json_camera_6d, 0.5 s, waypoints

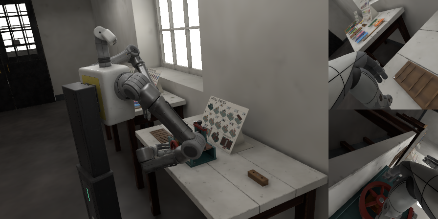R 43 255 1601, 94 -5 33, -33 0 94, 104, tips 8 -14 131, 27 113 135, 7 115 134, -12 113 130. L -113 62 1916, 11 94 31, 13 29 -95, 38, tips 14 -24 134, 25 -78 136, 6 -78 136, -11 -78 131. Base. Camera 794, -11 -95 -31
{"right": {"position": [0.043, 0.255, 1.601], "rotation": [0.043, 0.999, 0.015, -0.333, 0.000, 0.943], "gripper": 0.104, "thumb": [0.008, -0.014, 0.131], "index": [0.027, 0.113, 0.135], "middle": [0.007, 0.115, 0.134], "ring": [-0.012, 0.113, 0.130]}, "left": {"position": [-0.113, 0.062, 1.916], "rotation": [0.986, -0.144, 0.088, 0.128, 0.294, -0.947], "gripper": 0.038, "thumb": [0.014, -0.024, 0.134], "index": [0.025, -0.078, 0.136], "middle": [0.006, -0.078, 0.136], "ring": [-0.011, -0.078, 0.131]}, "base": [0.000, 0.000, 0.000]}

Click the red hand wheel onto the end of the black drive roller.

{"right": {"position": [-0.016, 0.258, 1.575], "rotation": [0.042, 0.999, 0.005, -0.332, 0.010, 0.943], "gripper": 0.103, "thumb": [0.007, -0.022, 0.127], "index": [0.025, 0.124, 0.128], "middle": [0.006, 0.124, 0.129], "ring": [-0.012, 0.124, 0.125]}, "left": {"position": [-0.113, 0.062, 1.915], "rotation": [0.986, -0.145, 0.088, 0.128, 0.295, -0.947], "gripper": 0.038, "thumb": [0.014, -0.023, 0.134], "index": [0.025, -0.078, 0.136], "middle": [0.007, -0.078, 0.135], "ring": [-0.011, -0.079, 0.131]}, "base": [0.000, 0.000, 0.000]}
